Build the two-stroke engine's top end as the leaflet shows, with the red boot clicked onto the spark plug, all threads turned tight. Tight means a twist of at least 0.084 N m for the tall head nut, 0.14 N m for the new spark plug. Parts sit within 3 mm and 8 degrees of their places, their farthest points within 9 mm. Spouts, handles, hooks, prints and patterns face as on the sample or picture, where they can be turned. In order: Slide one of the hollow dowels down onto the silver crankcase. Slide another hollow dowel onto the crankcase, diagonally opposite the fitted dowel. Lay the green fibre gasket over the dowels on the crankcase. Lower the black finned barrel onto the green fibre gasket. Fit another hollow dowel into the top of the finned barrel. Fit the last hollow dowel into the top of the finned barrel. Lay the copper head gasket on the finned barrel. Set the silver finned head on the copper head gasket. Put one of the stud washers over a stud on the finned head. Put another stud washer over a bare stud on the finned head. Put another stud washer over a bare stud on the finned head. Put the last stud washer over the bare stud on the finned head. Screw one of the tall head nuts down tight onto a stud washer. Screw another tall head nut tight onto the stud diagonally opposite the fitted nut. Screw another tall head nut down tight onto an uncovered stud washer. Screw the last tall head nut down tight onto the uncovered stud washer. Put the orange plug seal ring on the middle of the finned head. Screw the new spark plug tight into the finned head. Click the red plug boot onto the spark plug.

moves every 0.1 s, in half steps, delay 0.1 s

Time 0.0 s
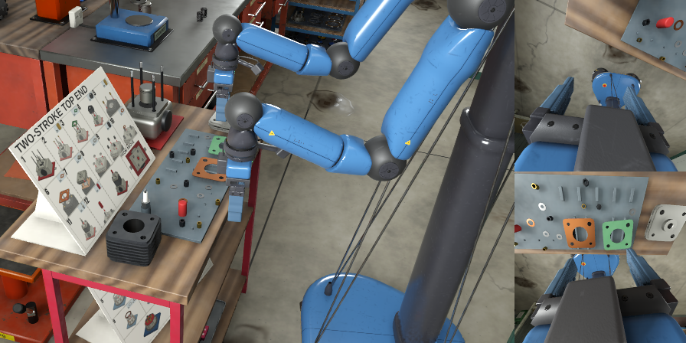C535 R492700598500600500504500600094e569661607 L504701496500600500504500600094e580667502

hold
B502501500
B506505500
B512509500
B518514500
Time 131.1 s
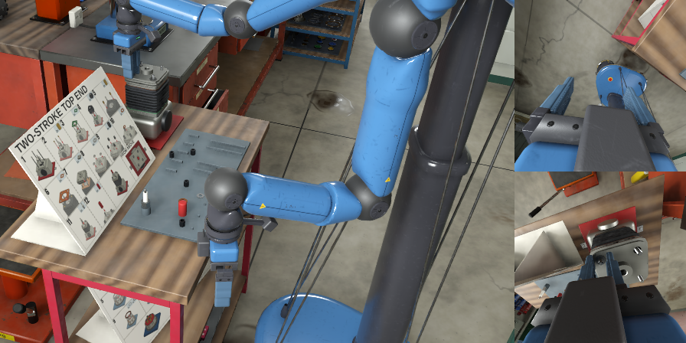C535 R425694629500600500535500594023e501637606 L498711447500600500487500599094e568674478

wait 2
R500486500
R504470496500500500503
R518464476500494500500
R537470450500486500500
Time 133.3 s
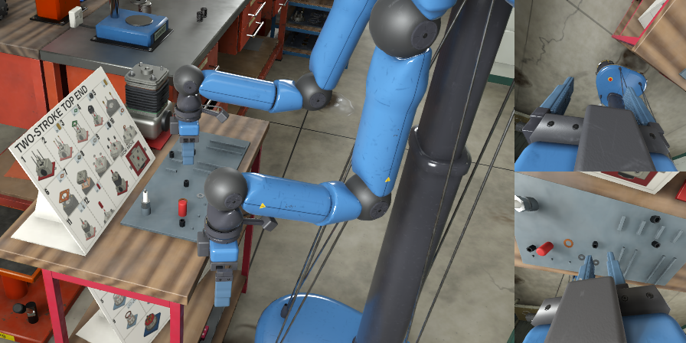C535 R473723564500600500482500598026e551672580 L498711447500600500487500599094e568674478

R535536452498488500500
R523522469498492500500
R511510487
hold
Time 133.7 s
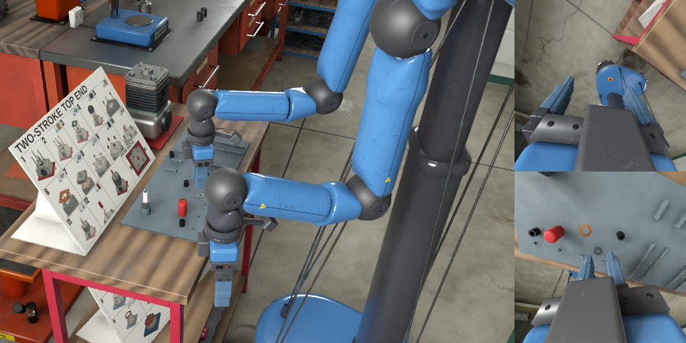C535 R481731554500600500474500597026e556673579 L498711447500600500487500599094e568674478

hold
hold
hold
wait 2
R500510500
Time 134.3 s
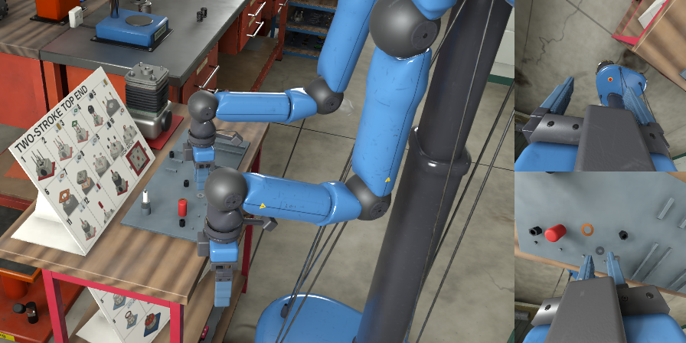C535 R481732553500600500474500596026e557673579 L498711447500600500487500599094e568674478

R500524500
R500534500
R500538500
R500532500
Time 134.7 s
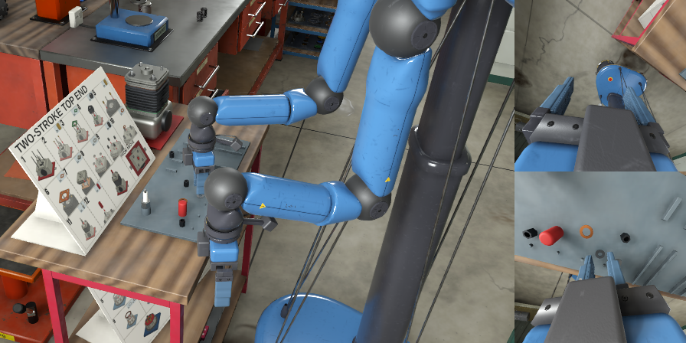C535 R481736553500600500474500596026e556673579 L498711447500600500487500599094e568674478

R500520500
R500510500
hold
hold
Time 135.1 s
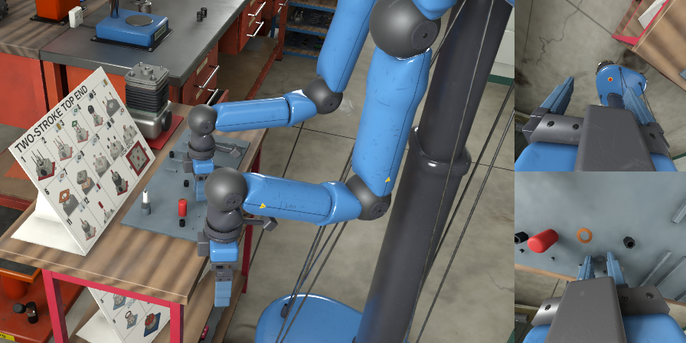C535 R481741553500600500474500596026e556673579 L498711447500600500487500599094e568674478

hold
R502504500500500500473
hold
hold
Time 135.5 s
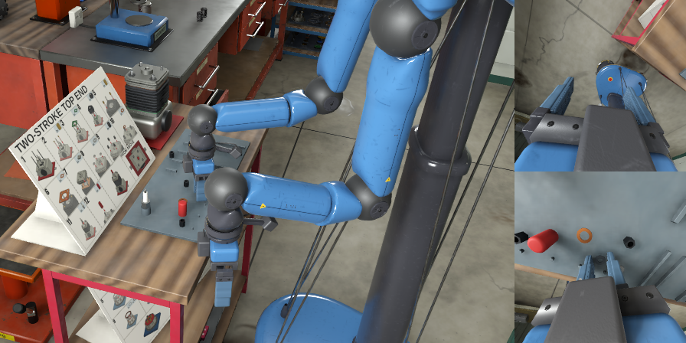C535 R481741553500600500474500596026e556673579 L498711447500600500487500599094e568674478

hold
hold
R500504500
hold
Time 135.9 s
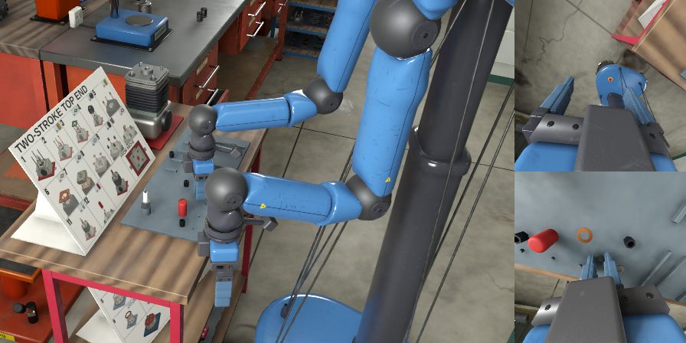C535 R481741553500600500474500596018e556673579 L498711447500600500487500599094e568674478

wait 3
R498488504
R493472513500502500500
R479456534500508500500
R468446558500514500500
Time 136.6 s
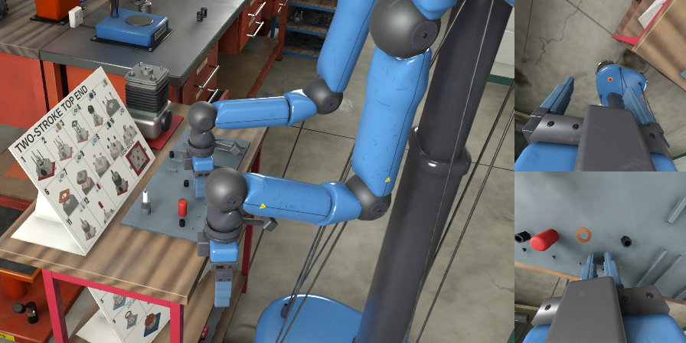C535 R480738554500600500474500597017e556673579 L498711447500600500487500599094e568674478

R459440571500518500500
R458436577502518500500
R456436577502518500500
R456436577500518500500
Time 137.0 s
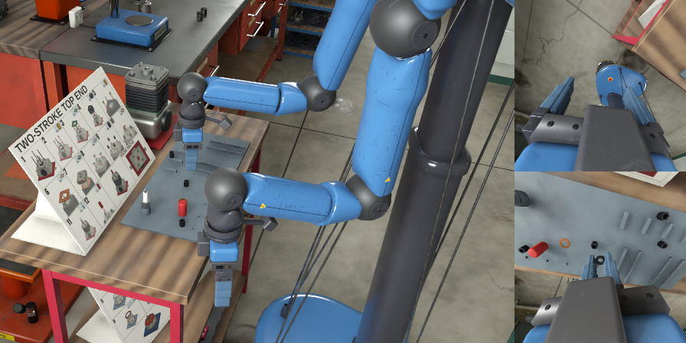C535 R472725569500600500486500599017e551672581 L498711447500600500487500599094e568674478

R456436577500518500500
R458436577502520500500
R458436577502520500500
R456438575500518500500
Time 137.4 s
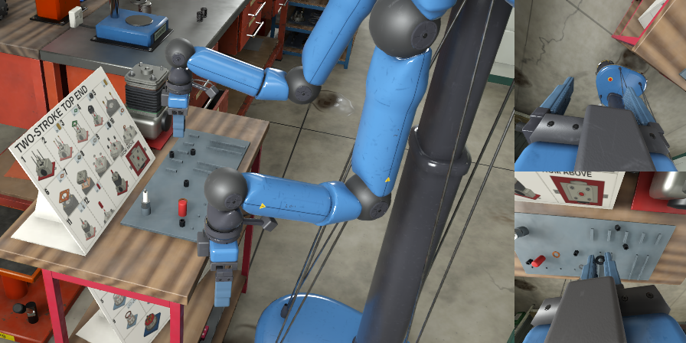C535 R462711586500600500500500600017e541669585 L498711447500600500487500599094e568674478

R454438575501518506500
R452436577503518514500
R454436577504518516500
R454438577503518512500
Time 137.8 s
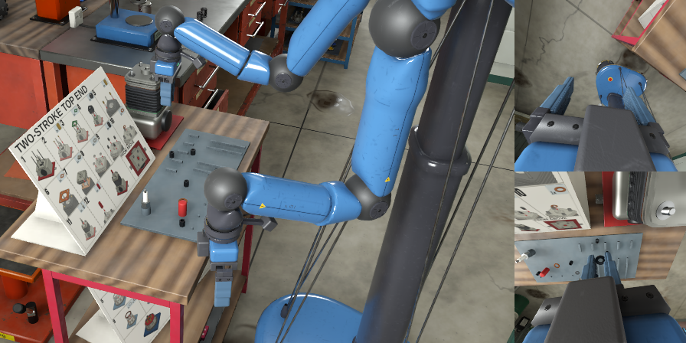C535 R452697603495600501515500599017e530664591 L498711447500600500487500599094e568674478

R452450583500520504500
R451466588500520496500
R449486590497520488500
R451504590494518485500
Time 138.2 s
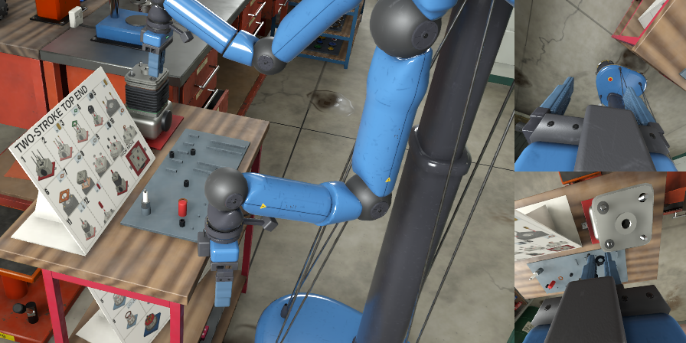C535 R442686621492600502529500596017e518656600 L498711447500600500487500599094e568674478

R453514587497516490500
R456516579500516496500
R468512558502512500500
R480508536502508502500
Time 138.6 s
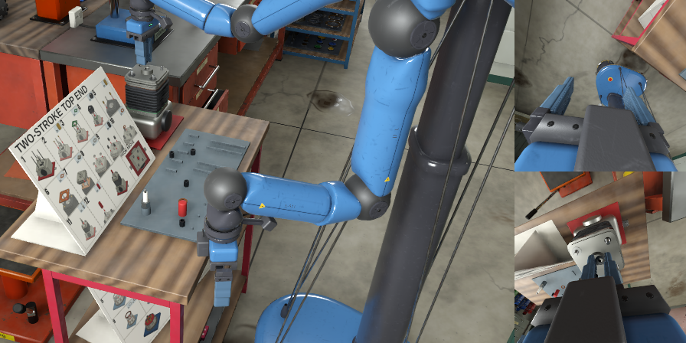C535 R431689640501600499542500591017e505639611 L498711447500600500487500599094e568674478

R492504515
hold
R500502500
hold
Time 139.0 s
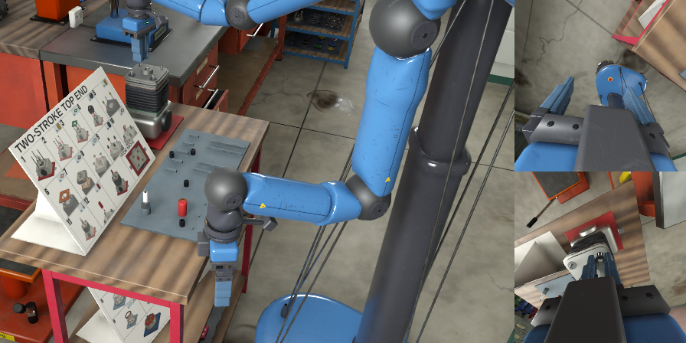C535 R429689645500600500545500589017e502635614 L498711447500600500487500599094e568674478

R500500500
hold
R500502498
R500506498498500502500
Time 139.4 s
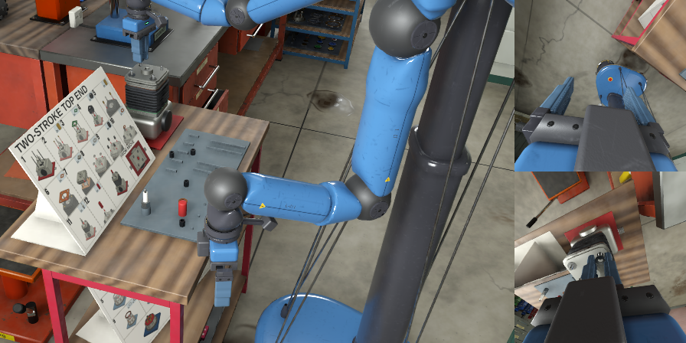C535 R429690645500600500545500589017e502635614 L498711447500600500487500599094e568674478

R500508500
R500510502
R500512500
R500512500
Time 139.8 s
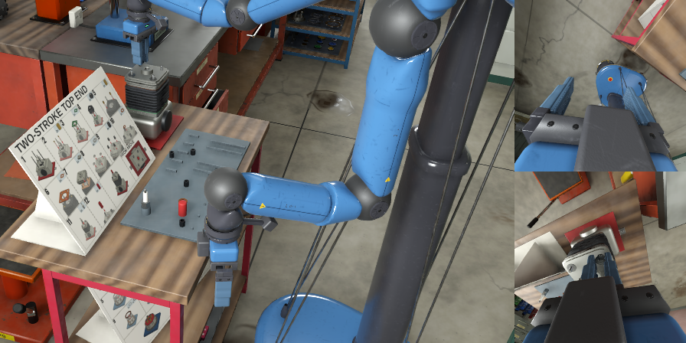C535 R429692645499600499545501589017e502635614 L498711447500600500487500599094e568674478

R500512500
R500512500
hold
hold
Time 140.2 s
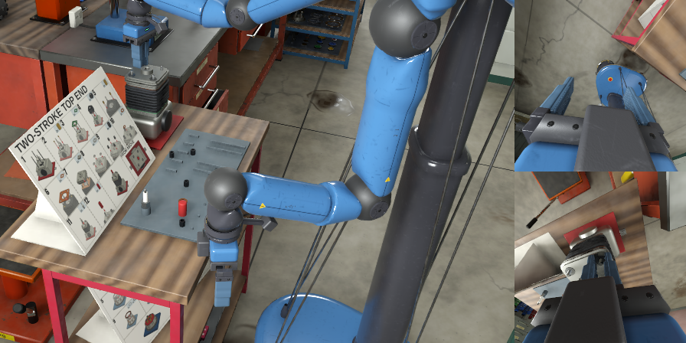C535 R428694645499600500545501589017e502635614 L498711447500600500487500599094e568674478

hold
R500502500500500500510
R500502500500500500506
hold
hold
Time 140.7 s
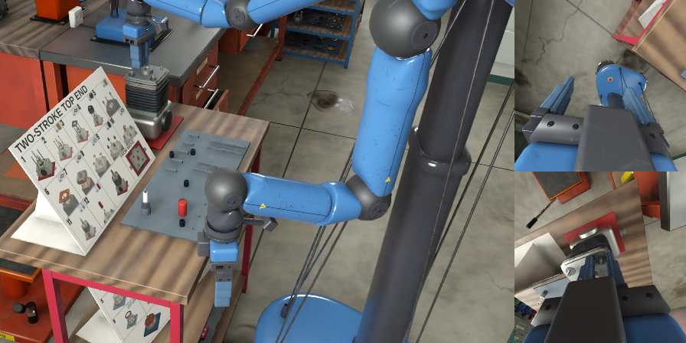C535 R428694645499600500545501589027e502635614 L498711447500600500487500599094e568674478

hold
hold
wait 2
R502486500
R504470498500500500503
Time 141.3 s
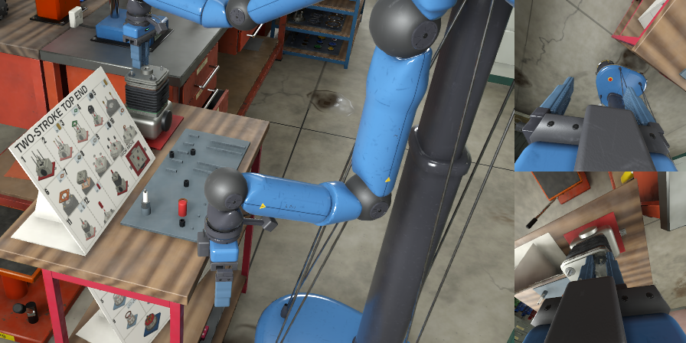C535 R428694645499600500545500589023e502635614 L498711447500600500487500599094e568674478

R516464478
R533468452500502500500
R549482428
R557492416500504502500
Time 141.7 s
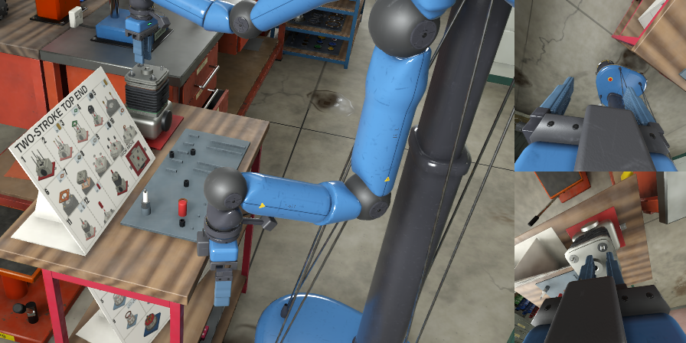C535 R432688640499600500545501589026e506641611 L498711447500600500487500599094e568674478

R559500411503504510500
R557502414506502519500
R557508414504502520500
R557518414499502514500
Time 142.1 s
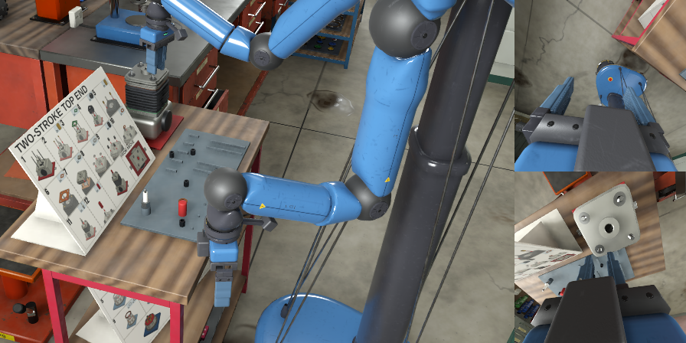C535 R444687622491600503547502588026e521658599 L498711447500600500487500599094e568674477

R556534418498502504500
R556548422495502494500
R554558424495504486500
R553562428496504482500
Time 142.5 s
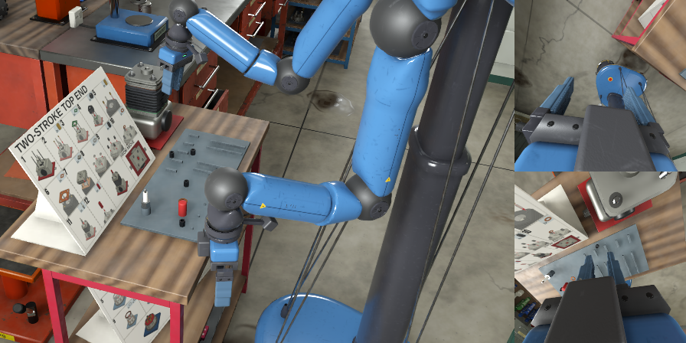C535 R457694604486599502549505587026e537667590 L498711447500600500487500599094e568674478

R553564430496502482500
R553564430497502486500
R551564430499502492500
R549564432500502496500
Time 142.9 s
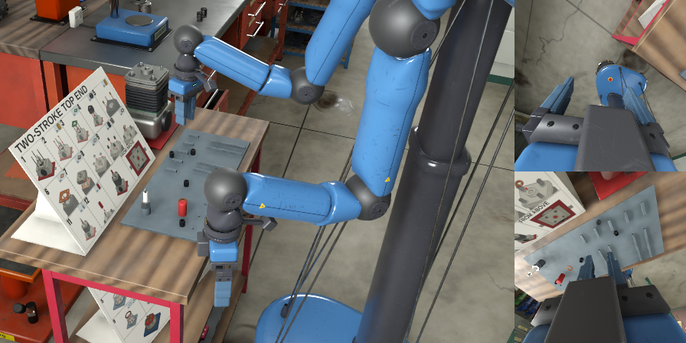C535 R468708588498600500551501586026e546671585 L498711447500600500487500599094e568674478

R547564433498502498500
R547562433498502500500
R546558437500504500500
R540552443
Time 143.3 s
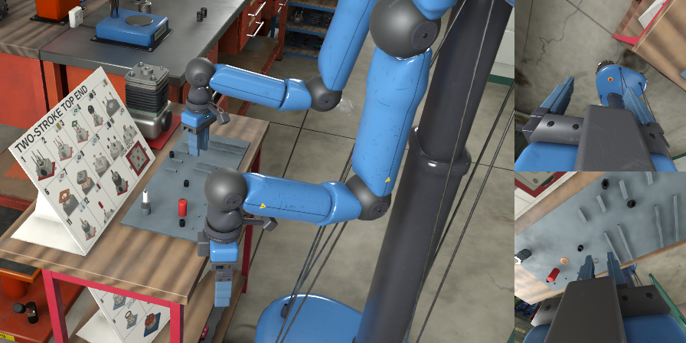C535 R479722573500600500552500585026e557673583 L498711447500600500487500599094e568674478

R530540457
R519524472
R509512487
hold
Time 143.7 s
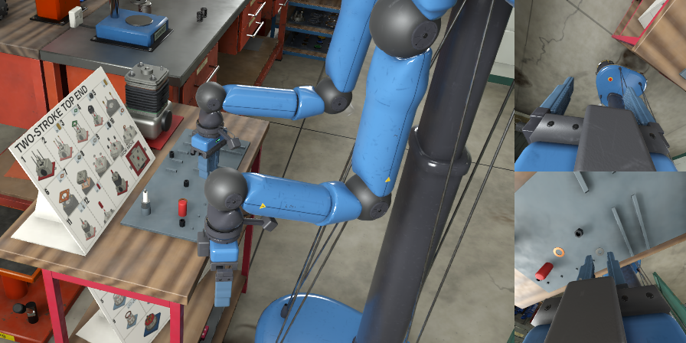C535 R486731563500600501554499584026e563674582 L498711447500600500487500599094e568674478

hold
hold
hold
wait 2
R500510500
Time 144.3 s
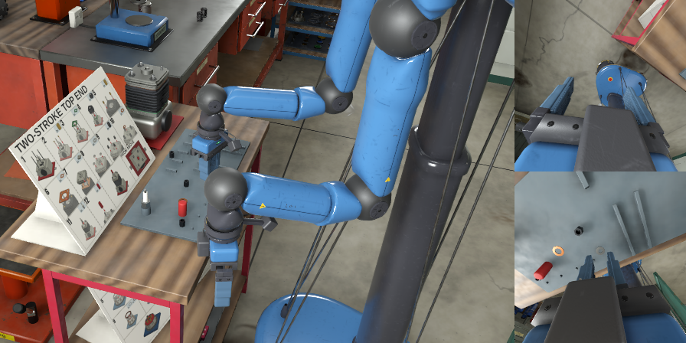C535 R486732563500600500554500584026e563674582 L498711447500600500487500599094e568674478

R500524500
R500534500
R500538502
R500532502
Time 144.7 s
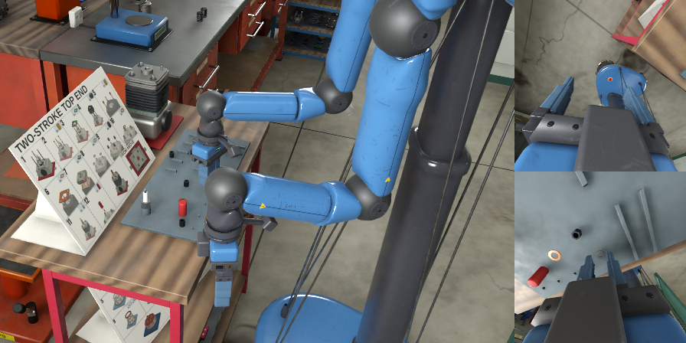C535 R486737563500600500554499584026e563674582 L498711447500600500487500599094e568674478

R500522500
hold
hold
hold
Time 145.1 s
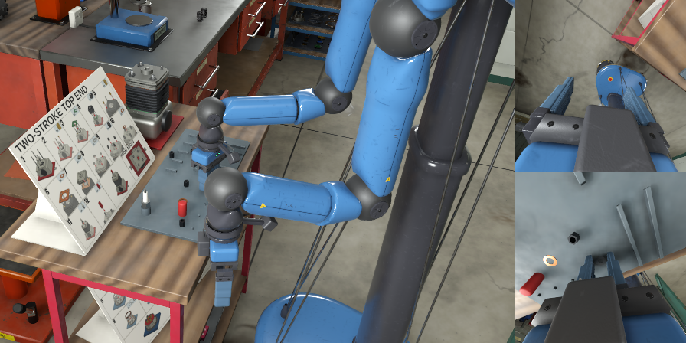C535 R486741563500600500554500584026e563674582 L498711447500600500487500599094e568674478

R502504500500500500474
hold
hold
hold
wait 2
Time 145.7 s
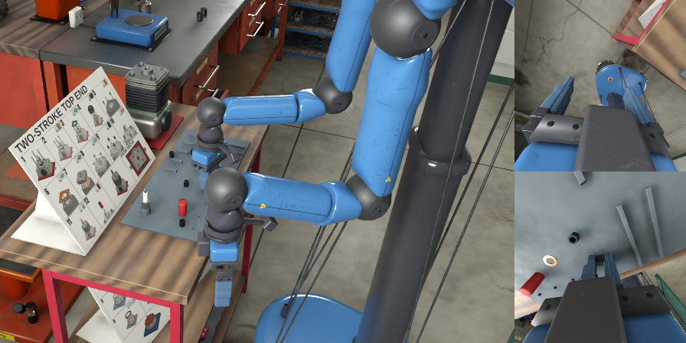C535 R486741563500600500554500584018e563674582 L498711447500600500487500599094e568674478

hold
hold
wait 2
R500488504500502500500
R495474511500504500500
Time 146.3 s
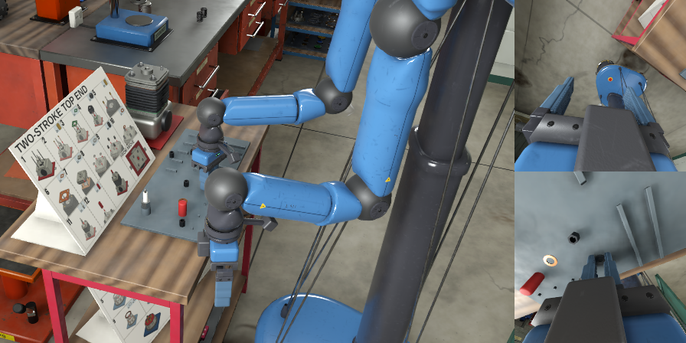C535 R486741563500600500554500584017e563674582 L498711447500600500487500599094e568674478

R483460530500508500500
R471450553500512500500
R465444568500516500500
R461442572500518500500
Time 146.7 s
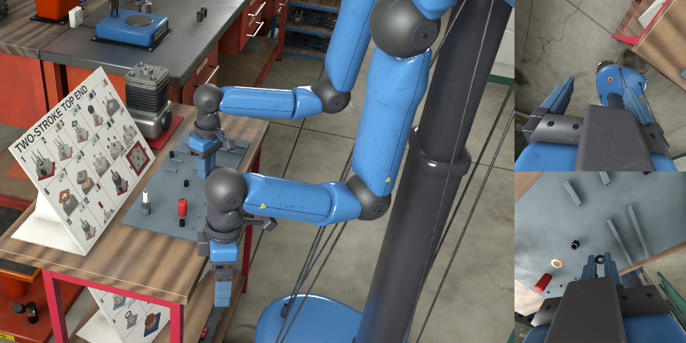C535 R482733570500600500559500581017e561674583 L498711447500600500487500599094e568674478

R462440574502518500500
R462440574502518500500
R461442572502518500500
R460440575500518500500
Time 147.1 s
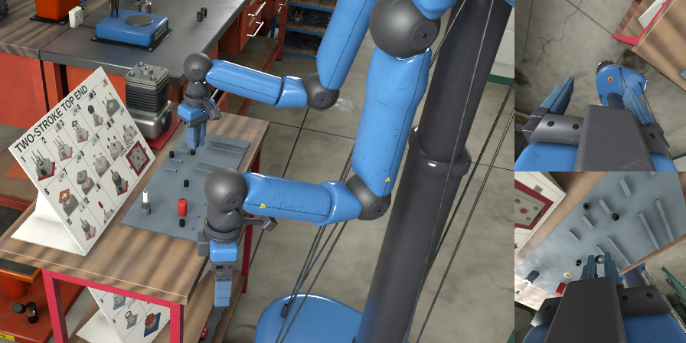C535 R474720586500600500569500572017e553673585 L498711447500600500487500599094e568674478

R462440574500516500500
R461440572502516500500
R460440575503518506500
R458442575503518512500
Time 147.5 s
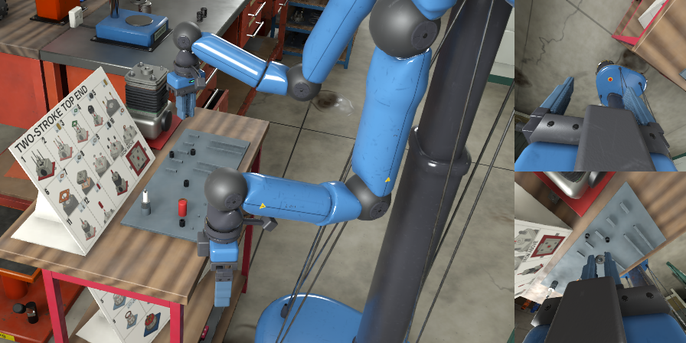C535 R465707602500600500578500563017e541669589 L498711447500600500487500599094e568674478

R458444575503518514500
R458446577503518512500
R458456581502518504500
R456468583500518498500
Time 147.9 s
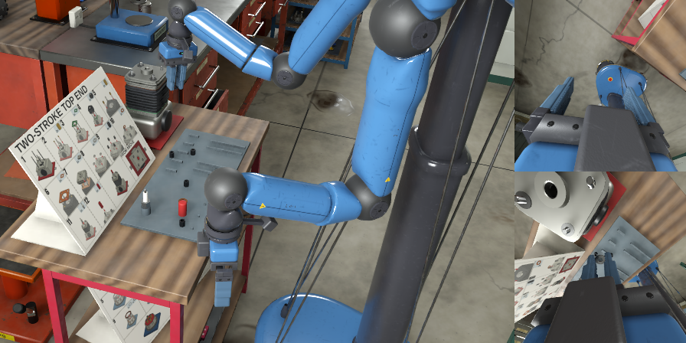C535 R456694619491600502586507551017e532665596 L498711447500600500487500599094e568674478

R458482581497518490500
R466492574494516485500
R476498555495510488500
R483498534500506496500
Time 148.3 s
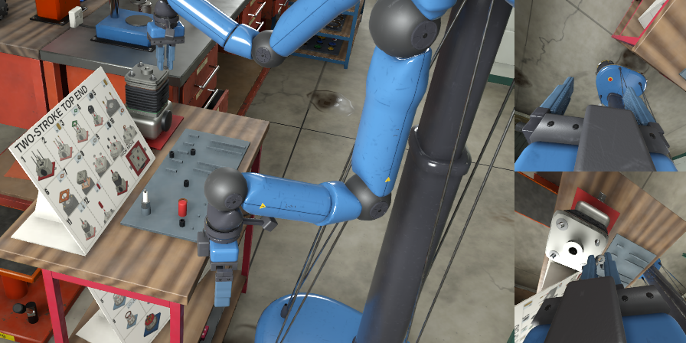C535 R447690637498600501592501539017e518654607 L498711447500600500487500599094e568674478

R492498515
hold
hold
hold
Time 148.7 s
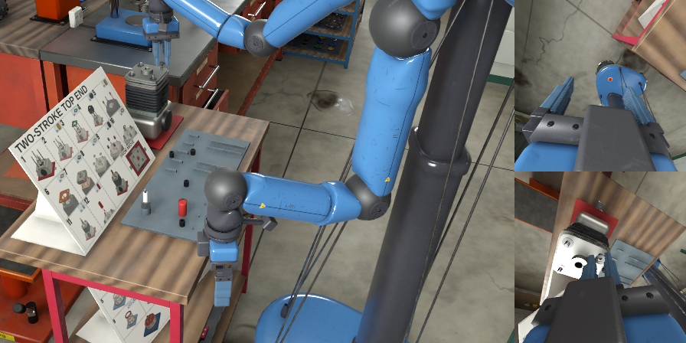C535 R445690641500600500593500537017e515651609 L498711447500600500487500599094e568674478

R500504498498500500500
R502508498
R502510500
R502510500
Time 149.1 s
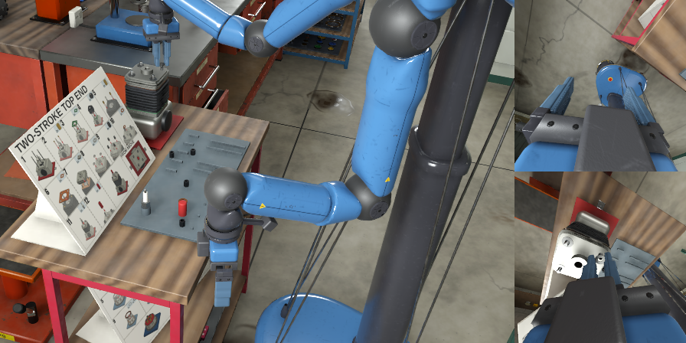C535 R445690641500600500593500537017e515651609 L498711447500600500487500599094e568674478

R500512498
R500514500
R500512500
R500512500
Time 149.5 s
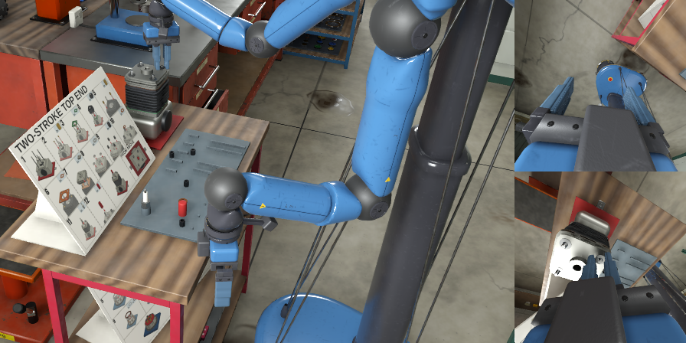C535 R445693641500600500593500537017e516651609 L498711447500600500487500599094e568674478

hold
hold
R502502500500500500510
R500502500500500500506
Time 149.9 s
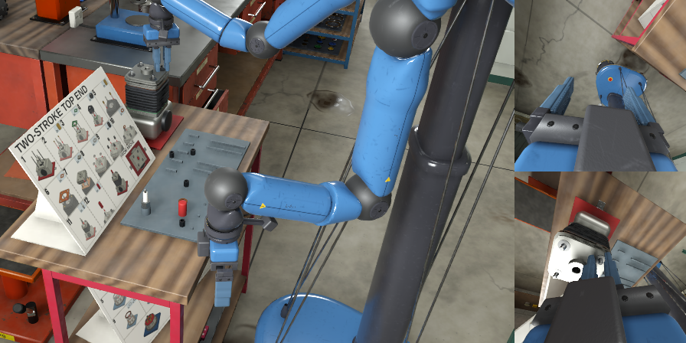C535 R445694641500600500593500537017e516651609 L498711447500600500487500599094e568674478

R500502500
hold
hold
hold
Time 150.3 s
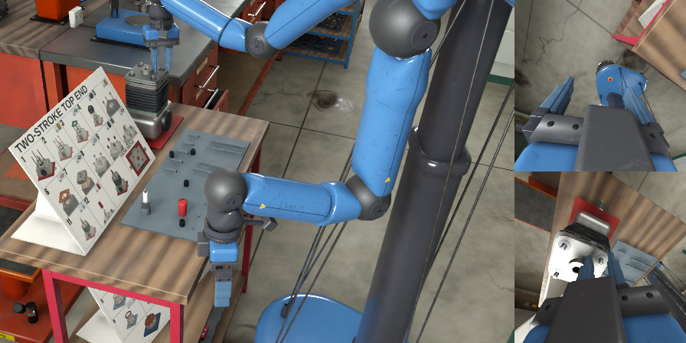C535 R445694641500600500593500537027e516652609 L498711447500600500487500599094e568674478

hold
hold
hold
R500486500
R502468496500496502500
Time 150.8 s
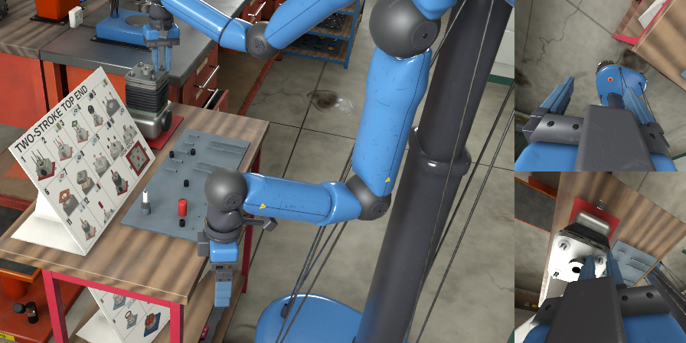C535 R445694641500600500593500537023e516652609 L498711447500600500487500599094e568674478

R505462473505466508500
R512472446507432513500
R522490419509412511500
R526514405509404505500
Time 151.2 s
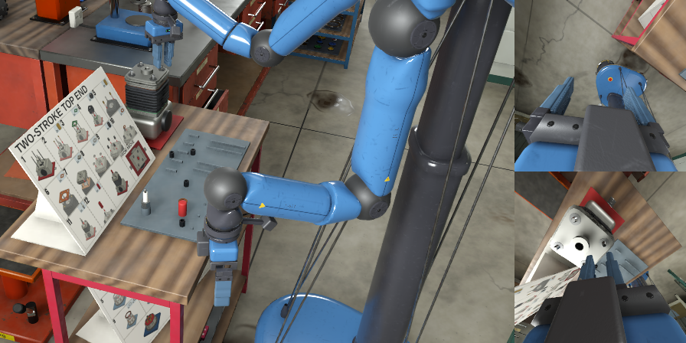C535 R446688633493600502575504566023e520655605 L498711447500600500487500599094e568674478

R527540409504402496500
R524562423501402486500
R521578433500402484500
R519584436501402488500
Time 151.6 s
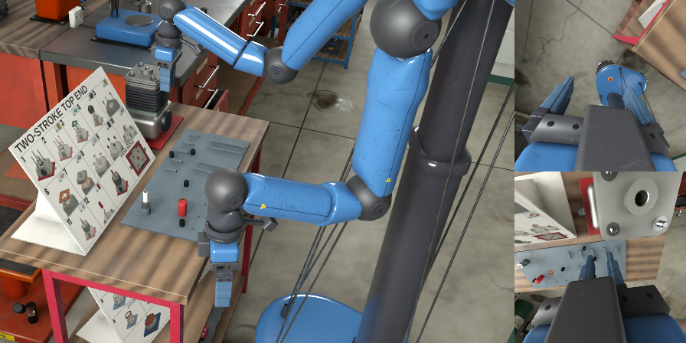C535 R452698614496600501510500600023e528662596 L498711447500600500487500599094e568674477

R520586438499404494500
R518584440500404500500
R517576448500414502500
R512568461500428500500
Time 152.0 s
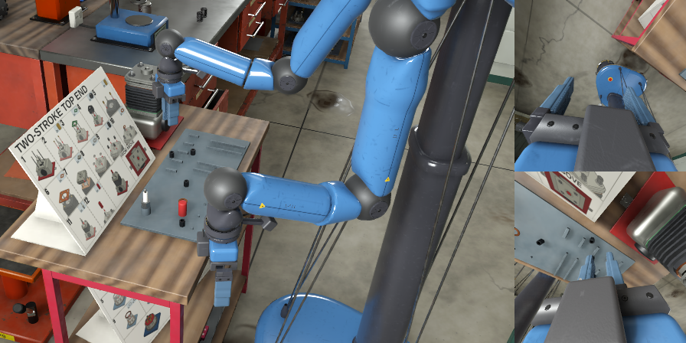C535 R456717601500600500441500581023e534666590 L498711447500600500487500599094e568674478

R506554479500446500500
R501540494498464500500
R500520500498482500500
hold
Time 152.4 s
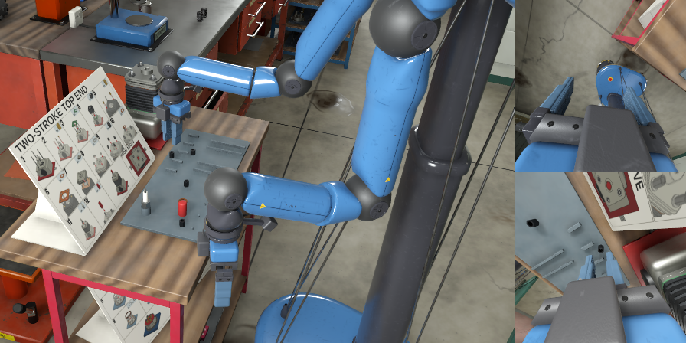C535 R457728596501600500416501555023e537667588 L498711447500600500487500599094e568674478

R500498500
hold
hold
hold
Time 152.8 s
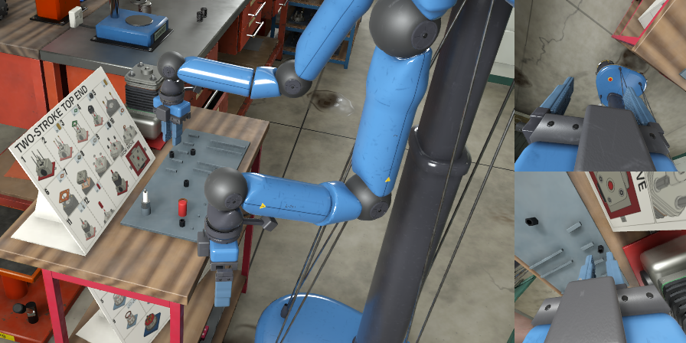C535 R457728597500600500416500554023e537667588 L498711447500600500487500599094e568674478

hold
R500510500500514500500
R500522500500528500500
R500534500500540500500
R500540500500544500500
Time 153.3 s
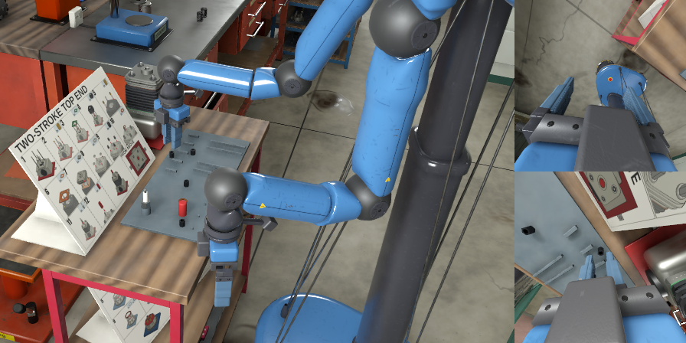C535 R457731597500600500424500566023e536667588 L498711447500600500487500599094e568674478

R500534500500530500500
R500524500
R500512500
R500504500500500502476
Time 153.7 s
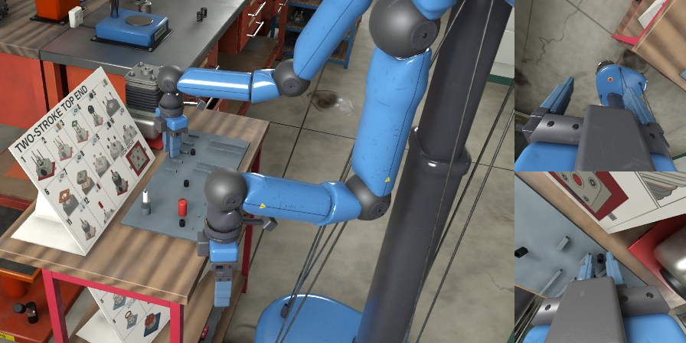C535 R457738597500600500438501578023e536667588 L498711447500600500487500599094e568674478

hold
hold
hold
hold
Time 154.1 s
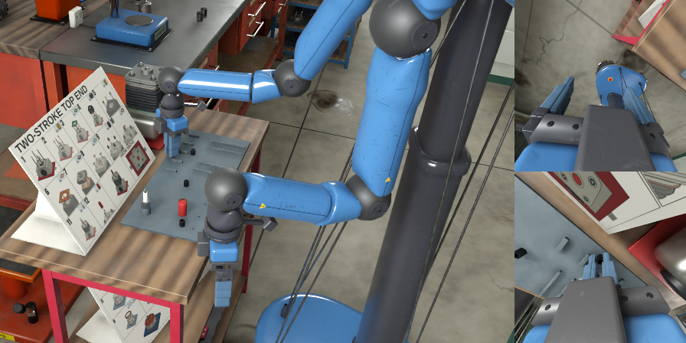C535 R457738597500600500438500578012e536667588 L498711447500600500487500599094e568674478

hold
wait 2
R500484500500496500500
R500468502500490500500
R497448506500470498500
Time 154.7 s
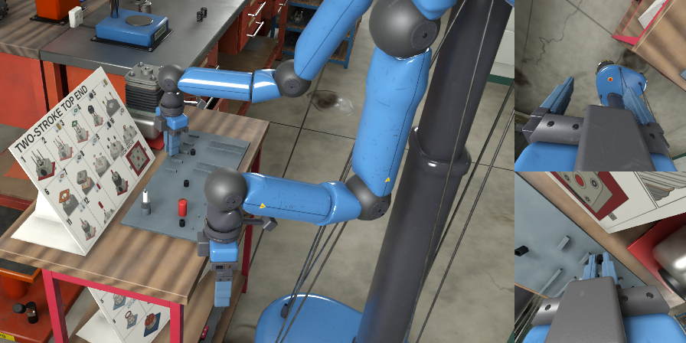C535 R457736597499600500436500577012e536667588 L498711447500600500487500599094e568674478

R493432513500446498500
R486420524500428500500
R481418534500418500500
R478416541500416500500
